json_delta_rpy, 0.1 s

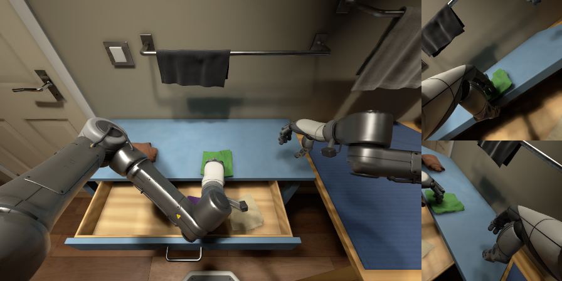R 530 -275 948, 11 6 -99, 88 47 12, 47, tips 13 19 134, 25 83 136, 7 83 135, -11 83 132. L 494 -25 827, 42 0 -91, -91 1 -42, 35, tips 15 -26 134, 25 -76 135, 7 -78 136, -11 -75 131. Base. Head 0 47. Camera 134 -2 1411, 68 0 -73, 0 -100 0

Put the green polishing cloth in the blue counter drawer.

{"left": {"position": {"x": -1.1, "y": 0.0, "z": 0.2}, "rotation": {"roll": 0.0, "pitch": -1.3, "yaw": 0.0}, "grip": 0.27, "thumb": {"thumb_x": 0.2, "thumb_y": -1.4, "thumb_z": 0.5}, "index": {"index_x": 0.0, "index_y": 1.1, "index_z": 0.1}, "middle": {"middle_x": 0.0, "middle_y": 1.8, "middle_z": 0.1}, "ring": {"ring_x": 0.0, "ring_y": 1.3, "ring_z": 0.0}}}
